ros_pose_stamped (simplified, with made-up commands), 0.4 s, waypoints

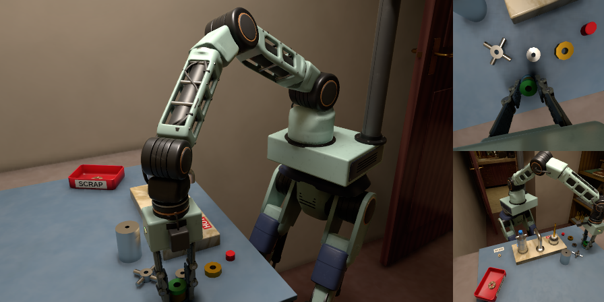R 628 107 36, -1 0 -100, -92 39 1, 34. Base. Camera 992 601 581, -66 -65 -39, -70 71 0
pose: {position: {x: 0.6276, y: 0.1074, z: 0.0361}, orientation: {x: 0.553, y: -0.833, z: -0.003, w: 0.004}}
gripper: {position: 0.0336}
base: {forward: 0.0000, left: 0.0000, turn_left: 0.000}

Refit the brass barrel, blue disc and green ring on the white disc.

pose: {position: {x: 0.6087, y: 0.0876, z: 0.1564}, orientation: {x: 0.609, y: -0.793, z: -0.004, w: 0.005}}
gripper: {position: 0.0000}
